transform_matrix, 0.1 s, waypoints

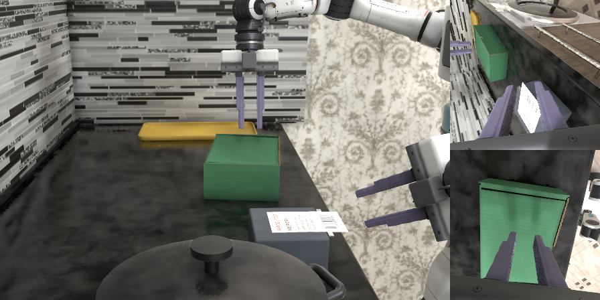R 561 -131 996, -1 19 -98, -99 11 3, 30. L 409 323 977, 43 -75 -50, -25 43 -87, 35. Base. Camera 647 1077 1291, -2 -96 -28, -100 2 0
right matrix: -0.114 -0.993 -0.010 0.561 -0.976 0.110 0.186 -0.131 -0.183 0.031 -0.983 0.996; gripper: 0.030
left matrix: -0.865 -0.254 0.433 0.409 -0.502 0.432 -0.749 0.323 0.003 -0.865 -0.501 0.977; gripper: 0.035
base: 0.000 0.000 0.000

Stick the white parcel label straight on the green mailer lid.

right matrix: -0.103 -0.994 0.048 0.590 -0.980 0.110 0.165 -0.149 -0.169 -0.030 -0.985 1.002
left matrix: -0.864 -0.255 0.434 0.409 -0.503 0.435 -0.747 0.323 0.002 -0.864 -0.504 0.976
